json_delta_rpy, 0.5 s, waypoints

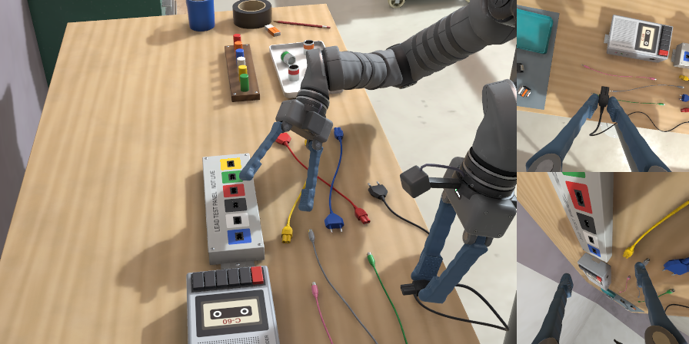R 534 -138 96, 52 60 -60, -77 4 -64, 124. L 430 275 236, 29 -3 -96, -11 -99 0, 18. Camera 751 861 883, -15 -80 -59, -98 21 -4

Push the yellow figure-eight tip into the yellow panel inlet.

{"right": {"position": {"x": -15.4, "y": 46.7, "z": -4.2}, "rotation": {"roll": -2.3, "pitch": 22.3, "yaw": -2.1}}, "left": {"position": {"x": -0.1, "y": 0.0, "z": 0.0}, "rotation": {"roll": -0.1, "pitch": 0.0, "yaw": 0.0}, "grip": 0.00}}
